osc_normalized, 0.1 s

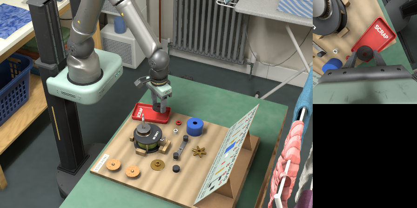R 457 -105 82, 0 0 -100, -86 52 0, 51. Camera 992 -1269 1190, -32 69 -65, 91 42 -1

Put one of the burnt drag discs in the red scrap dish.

[0.002, 0.007, -0.033, 0.000, 0.000, 0.000, 0.14]
